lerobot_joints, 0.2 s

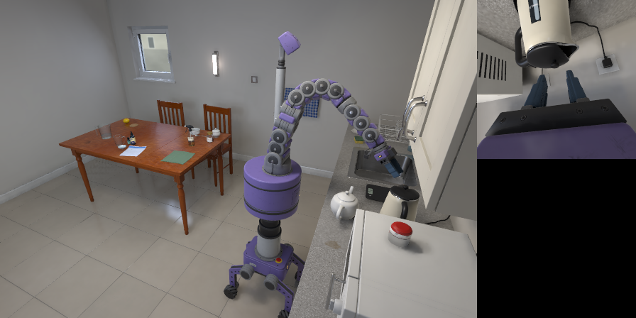R joints 1 5 -13 29 14 2 20, 627 -13 442, 68 -21 -70, 29 96 0, 39. Torso joints 167. Base. Camera 497 -1316 1078, -43 78 -45, 88 47 -2
{"j1.pos": 1.0, "j2.pos": 5.3, "j3.pos": -12.9, "j4.pos": 28.8, "j5.pos": 14.1, "j6.pos": 2.2, "j7.pos": 19.6, "grip.pos": 42, "t1.pos": 166.6, "forward.pos": 0.0, "left.pos": 0.0, "turn_left.pos": 0.0}

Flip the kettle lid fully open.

{"j1.pos": 2.9, "j2.pos": 7.0, "j3.pos": -12.4, "j4.pos": 28.2, "j5.pos": 13.5, "j6.pos": 0.9, "j7.pos": 18.8, "grip.pos": 41, "t1.pos": 166.6, "forward.pos": 0.1, "left.pos": 0.0, "turn_left.pos": 0.0}
